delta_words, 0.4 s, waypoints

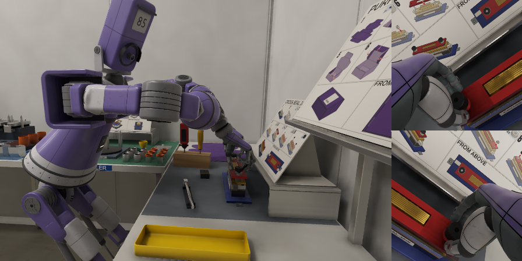R 163 265 822, 0 100 1, 100 0 0, 33, tips 15 23 124, 24 71 125, 6 71 125, -10 40 66. L 175 266 1020, 0 100 1, -99 -1 10, 33, tips 15 -23 124, 23 -70 125, 6 -71 125, -10 -40 66. Base. Camera 382, 0 16 99, 100 -2 0

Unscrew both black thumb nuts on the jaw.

R right 0 cw 36 open 1t500500500i500500500m500500500r500500500 L right 1 away 1 cw 36 close 1t498500500i500500500m500501500r500500499 B500500500
